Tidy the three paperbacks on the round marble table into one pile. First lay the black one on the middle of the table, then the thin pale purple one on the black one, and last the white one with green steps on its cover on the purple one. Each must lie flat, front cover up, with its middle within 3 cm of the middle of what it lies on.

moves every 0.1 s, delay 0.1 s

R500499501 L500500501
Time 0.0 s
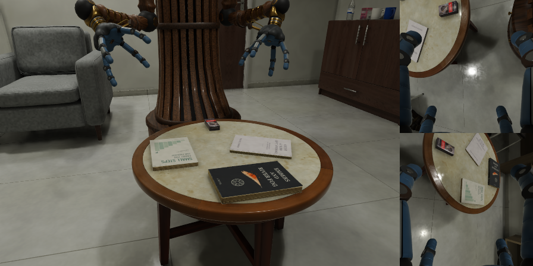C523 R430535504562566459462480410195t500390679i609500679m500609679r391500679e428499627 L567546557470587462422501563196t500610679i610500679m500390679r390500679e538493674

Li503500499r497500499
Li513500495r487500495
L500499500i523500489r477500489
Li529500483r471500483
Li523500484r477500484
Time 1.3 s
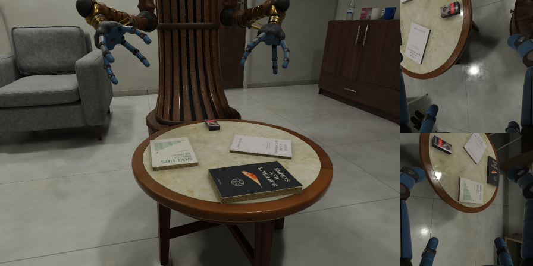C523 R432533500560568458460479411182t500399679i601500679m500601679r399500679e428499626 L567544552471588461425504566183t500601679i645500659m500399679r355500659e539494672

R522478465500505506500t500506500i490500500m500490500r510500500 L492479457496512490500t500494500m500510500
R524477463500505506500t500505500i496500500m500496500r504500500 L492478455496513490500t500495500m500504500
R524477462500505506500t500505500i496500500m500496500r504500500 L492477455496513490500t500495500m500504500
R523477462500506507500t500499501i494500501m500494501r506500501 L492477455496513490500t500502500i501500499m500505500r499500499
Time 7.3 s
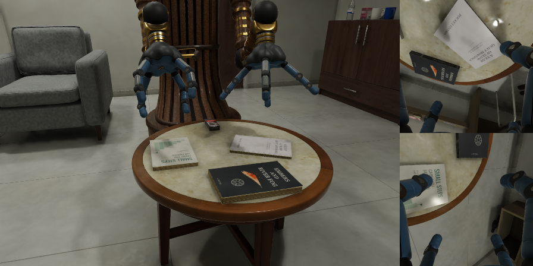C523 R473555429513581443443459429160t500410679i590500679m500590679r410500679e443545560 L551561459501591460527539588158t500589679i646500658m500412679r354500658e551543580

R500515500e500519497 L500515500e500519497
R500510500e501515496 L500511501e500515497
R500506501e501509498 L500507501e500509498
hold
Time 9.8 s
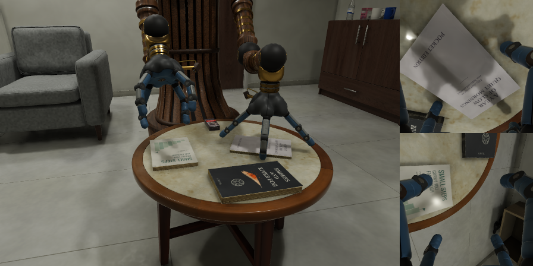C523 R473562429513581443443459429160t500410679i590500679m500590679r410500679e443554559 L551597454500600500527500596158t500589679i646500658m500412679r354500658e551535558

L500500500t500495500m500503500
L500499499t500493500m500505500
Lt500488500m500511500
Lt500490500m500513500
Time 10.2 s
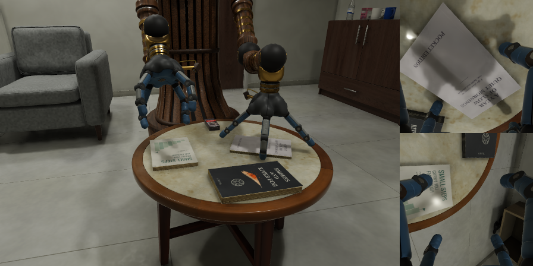C523 R473562429513581443443459429160t500410679i590500679m500590679r410500679e443554559 L551597453500600500527500596153t500585679i646500658m500414679r354500658e551535558

Lm500513500
L500499501t500496500m500506500
Lt500496500m500505500
Lt500505500
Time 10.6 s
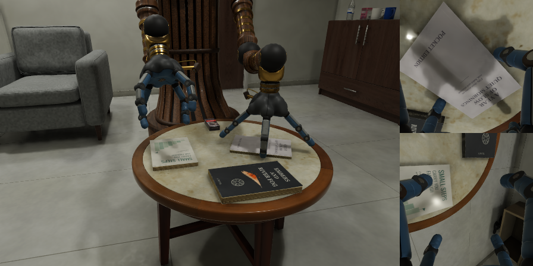C523 R473562429513581443443459429160t500410679i590500679m500590679r410500679e443554559 L551597453500600500527500596132t500576679i646500658m500424678r354500658e551534557

Lt500505500i495500504m500506500r505500504
Lt500501500i493500506m500510500r507500506
Lt500497500i492500506r508500506
Li492500506r508500506
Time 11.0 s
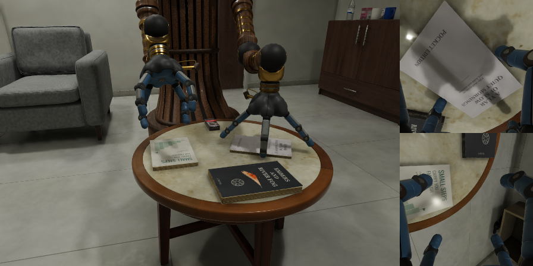C523 R473562429513581443443459429160t500410679i590500679m500590679r410500679e443554559 L551597453500600500527500596132t500579679i642500661m500428678r358500661e551534557

Lt500496500i494500505r507500505
Li495500504r505500504
hold
L505499502500499500500i499500500
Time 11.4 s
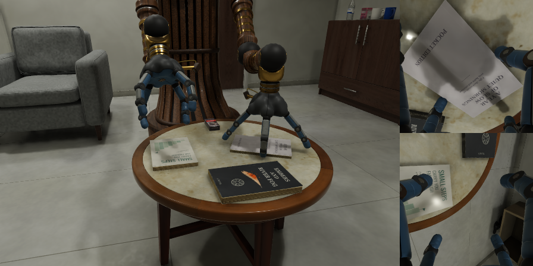C523 R473562429513581443443459429160t500410679i590500679m500590679r410500679e443554559 L551597453500600500527500596130t500578679i635500667m500429679r366500667e551534557

L515499503500497500500
L525499504500494500500t500497500i499500500r501500500
L532500505500492500500
R504500497499500500500 L535500505500492500500
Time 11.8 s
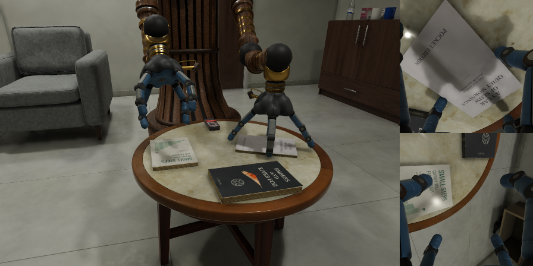C523 R473562429513581443443459429160t500410679i590500679m500590679r410500679e443554559 L557596454500600500522500597130t500578679i633500667m501429679r368500668e554535558

R511501492497500500500 L537499506500492500500
R520503485496500499500 L537500506500491500500
R528504478494500499500 L536500506500491500500
R534505474492500499500 L536499506500491500500
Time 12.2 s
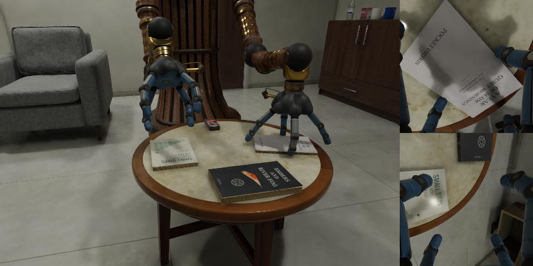C523 R477563425514579440443457430160t500410679i590500679m500590679r410500679e445554558 L573597456500600500510500600130t500578679i632500668m501429679r368500668e560536559

R537506472491500498500 L536499506500492499500
R537505471491500498500 L536499505500492499500
R537506471491500498500 L536499505500491500500
R538506471490500498500 L532499505500492500500
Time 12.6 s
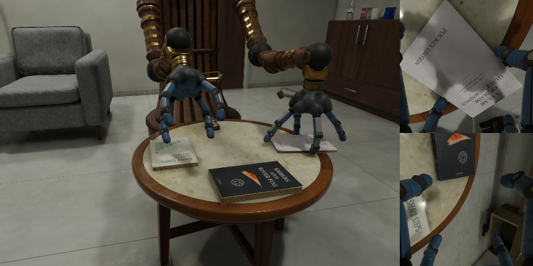C523 R493566412515572432442451435160t500410679i590500679m500590679r410500679e450550553 L588597458500600500497500600130t500579679i632500668m501429679r368500668e565535560

R538506471490500498500 L524499504500495499500m498506500
R537505471491500498500 L515499503500497499500
R537505471491500498500
R536505473491499498500
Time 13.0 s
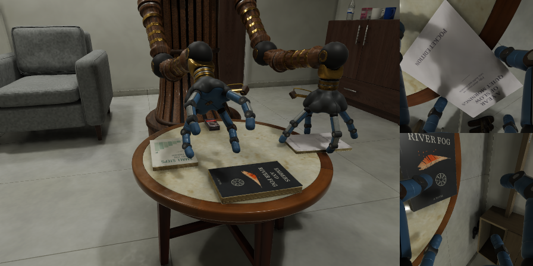C523 R510569398516562423440444442160t500410679i590500679m500590679r410500679e457543546 L600596459500600500488500599130t500579679i632500668m500429679r368500668e570534559

R533505474491499498500
R527504479493500498500
R519502486495500498500
R511500493
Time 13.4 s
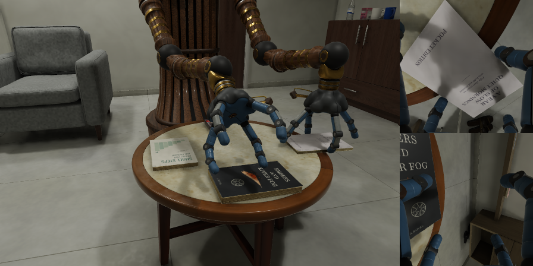C523 R524571386518553417439439449160t500410679i590500679m500590679r410500679e465533538 L600597459500600500488500599130t500579679i632500668m499429679r368500668e570534560

hold
R500499500
hold
R499499500499500500500
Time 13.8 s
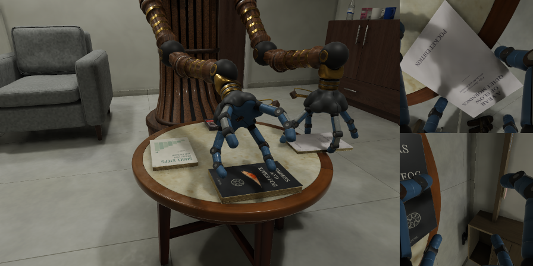C523 R527572384518550416439439450160t500410679i590500679m500590679r410500679e467531537 L600597459500600500488500599130t500579679i632500668m499429679r368500668e570534560

hold
Lm501505500
Lt500498500m500503500
Lt500501500m499500500
Lm500499500
Lt500502500m500498500
Lt500502500m500498500
L500499501t500503500m500497500
Lt500507500i506500496m500489500r494500496
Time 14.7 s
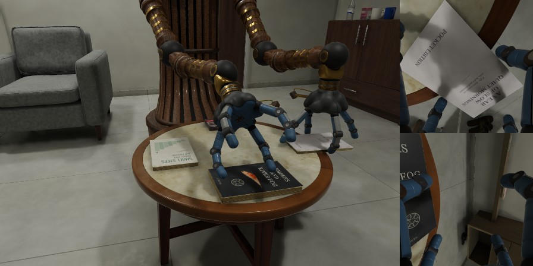C523 R527572383518550415439438450160t500410679i590500679m500590679r410500679e467531537 L600597459500600500488500599134t500581679i632500668m499427679r368500668e570534560

Lt500505500i510500493r490500493
Lt500501500i511500492r489500492
Li509500493m501497500r491500493
Lt500498500
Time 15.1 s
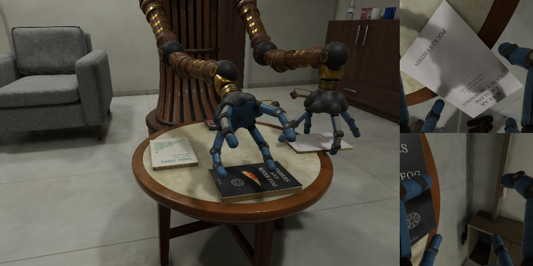C523 R527572383518550415439438450160t500410679i590500679m500590679r410500679e467531537 L600597460500600500488500599149t500586679i640500662m499417679r360500662e570534560

Li503500497r497500497
L499499501500500501500
L500500501499499503500i501500499r499500499
L500501502499499504500
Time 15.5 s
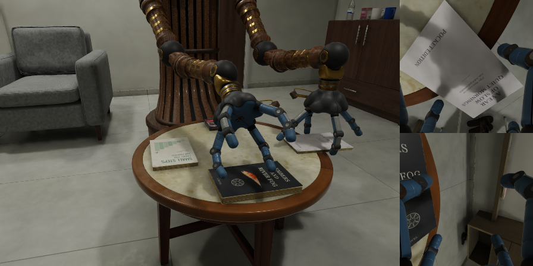C523 R527572383518550415439438450160t500410679i590500679m500590679r410500679e467531537 L600597460499600500488500599148t500584679i645500658m500416679r355500658e570534560

L500502502499500506500
L500502502499500506500
L501501502499500504500
hold
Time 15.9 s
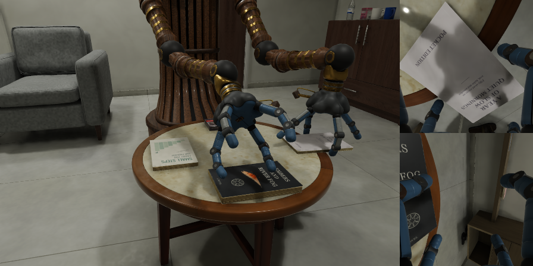C523 R527572383518550415439438450160t500410679i590500679m500590679r410500679e467531537 L600598460492600499487500599148t500584679i646500657m500416679r354500657e571533560

hold
L499499501
hold
hold
R500503493497500499500
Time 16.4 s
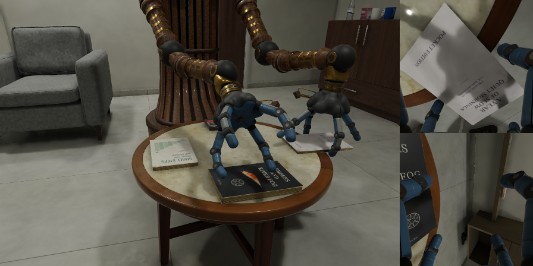C523 R527572383518550415439438450160t500410679i590500679m500590679r410500679e467531537 L600598460490599498487500599148t500584679i646500657m500416679r354500657e572534560

R501508486494500498500
R501510483493500498500
R501510485493500499500
R502509490495500499500
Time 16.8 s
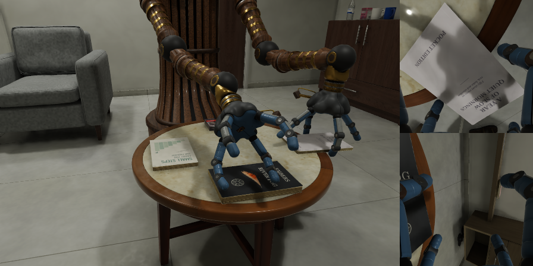C523 R527575377519542411437436456160t500410679i590500679m500590679r410500679e469525533 L600598460490599498487501599148t500584679i646500657m500416679r354500657e572534560

R502509497497499499500
R501507501
R498507503
R498503503
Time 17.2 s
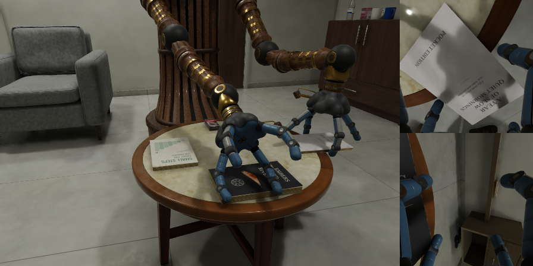C523 R529580374520538410437434458159t500411679i590500679m500590679r411501679e472515526 L600598460490599498487501599148t500584679i646500657m500416679r354500657e572534560

hold
R497502504t500497500r498497500
Rr498496500
Rt500496500
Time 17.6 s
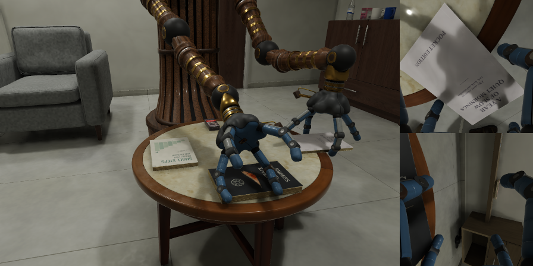C523 R529580374520539410437435458157t500413679i590500679m500590679r412503679e473510523 L600598460490599498487501599148t500584679i646500657m500416679r354500657e572534560

Rt500495500r497495500
R498501506501501500500r497494500e497512506
R498502509503501501500t500494500r496494500e496522512
R496503511504500501500t500494499e497526516
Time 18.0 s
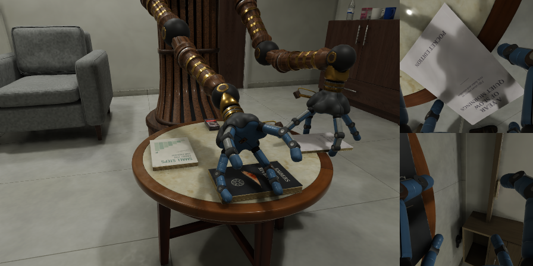C523 R529580374519540411437435457157t500413679i590500679m500590679r412502679e473510524 L600598460490599498487500599148t500584679i646500657m500416679r354500657e572534560

R493504514507500501500
R492506518510500502500t500494499r495495499
R493507521512500503500t500495499r494495499
R494509525515500503500t500495499r493495498
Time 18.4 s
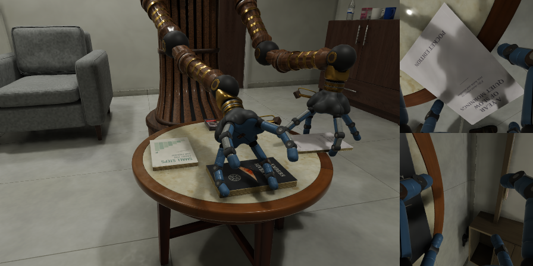C523 R527581379518551416439439450159t500411679i590500679m500590679r413500680e472521530 L600598460490599498487501599148t500584679i646500657m500416679r354500657e572534560

R494510529517500504500r492495498
R494511532518499504500
R494511534518499504500r491496498
R493511537517500503500
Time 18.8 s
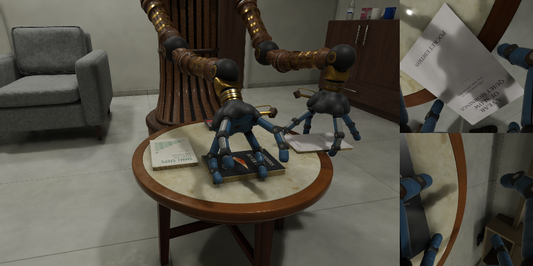C523 R525584391515571431442450436160t500410679i590500679m500590679r413499679e471526535 L600598460490599498487500599148t500584679i646500657m500416679r354500657e572533560

R492510539515500503500r491497498
R492509539513500502500
R493507536510500501500r492497499
R495505529507500501500t500499500
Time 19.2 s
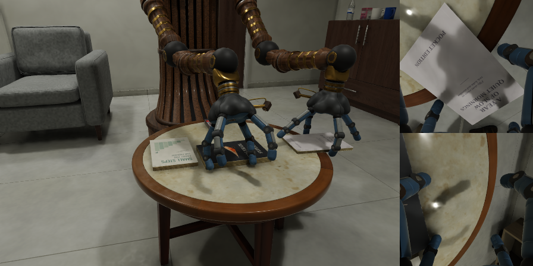C523 R522587407511584447444461427163t500407678i590500679m500590679r408499678e471531539 L600598460490599498487500599148t500584679i646500657m500416679r354500657e572534560

R497503519504500500500t500500499r496498500
R499501509t500501500r499499500
Rt500501500r501500500
R500500502r500500501
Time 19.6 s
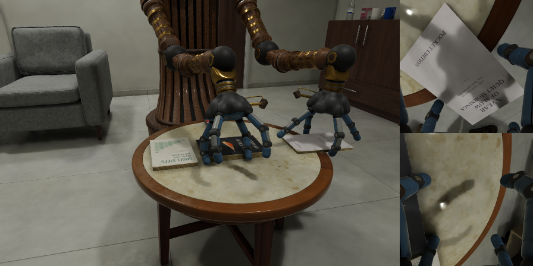C523 R521588414510586451444464425162t500408678i590500679m500590679r404498678e470536543 L600598460490599498487500599148t500584679i646500657m500416679r354500657e572534560

Rt500504501i494500501m500494501r507501502
R500497500t500508501i489500501m500489501r513502502 Lt500495500m500504500
R500490497t500509501i486500501m500486501r516501502 Lt500490500m500510500
R500480496t500498500i505500500m500504500r501501500 Lt500489500m500512500
R500473500i509500499m500509499r495500499 Lt500491500m500510500
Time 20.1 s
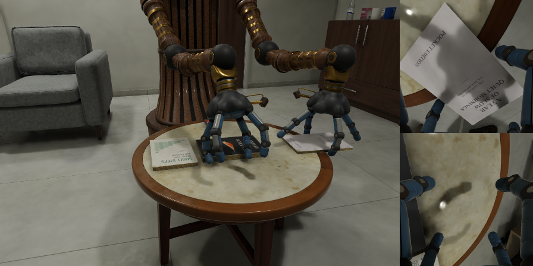C523 R521586413511586451444464425143t500417679i579500680m500579680r417500680e470535543 L600598460490599498487500599136t500577679i646500657m500422679r354500657e572534560

R497473505500501500500 Lt500506500m499500500
R496485506501501500500 Lt500498500i498500502m500512499r502500502
R497496503 Lt500486499i493500506m500528496r507500506
Lt500472496i492500506m500542490r508500506
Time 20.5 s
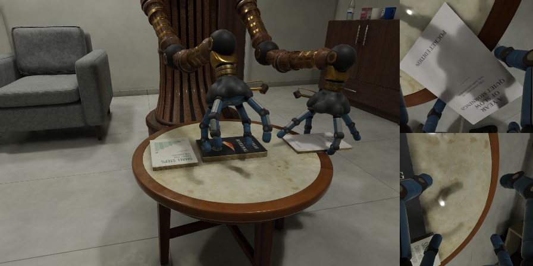C523 R520577414510587451443465425159t500410679i589500679m500589679r411500679e471535543 L600598460490599498487500599131t500578679i645500658m500428679r355500658e572534560

R499499500 Lt500472496i492500506m500540491r508500506
R499499501 Lt500469495i492500506m500541490r508500506
R494496506500502499500 Lt500471496i492500505m500539491r508500505
R486492512501504497500 Lt500473496i492500505m500537492r508500505
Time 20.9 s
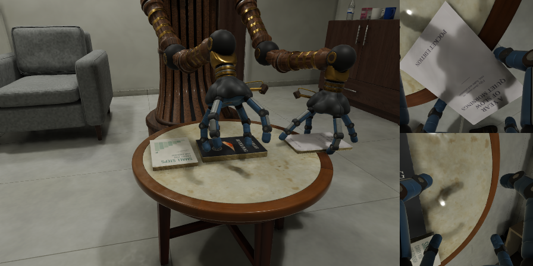C523 R520577415510587451443465426159t500410679i590500679m500589679r410500679e471535543 L600598460490599498487500599127t500576679i635500666m500430678r365500666e572534560

R476488519502507496500 Lt500475497i492500505m500535493r508500505
R467486527503510495500 Lt500476497i492500505m500533494r508500505
R462488532504512494500 L499494501t500477497i492500505m500532494r508500505
R459493534504514493500 L498487500i491500504r509500504
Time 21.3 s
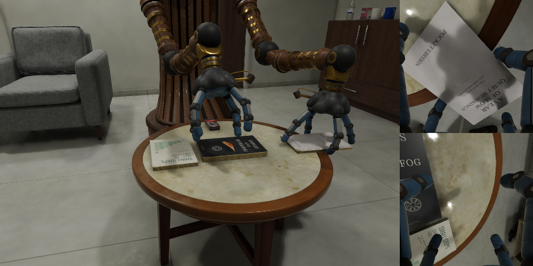C523 R508572424511587453432471432160t500410679i590500679m500589679r410500679e467542549 L600598460490599498487500599128t500576679i625500672m500429678r375500672e572534560

R458496534504514493500 L493481499499500500500i491500504m500532494r509500504
R457498534505514494500 L486477498498500500500
R457499535505514494500 L479473498497499500500
R458499535504514494500 L474469497497499499500t500478498
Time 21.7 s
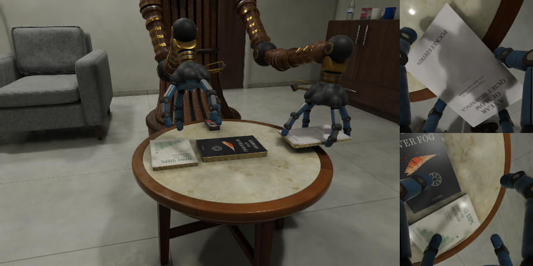C523 R490570439511589455417483447160t500410679i590500679m500589679r410500679e460552561 L596590460490599496487503599128t500576679i616500676m500429678r384500676e570534560

R458499535504514494500 L470467496496500499500
R458499535505514494500 L470467496496500500500t500471496m500540491
R459499534505514494500 L472468497497499501500t500468494m500543489
R461499532505513495500 L474470497497499501500m501544489
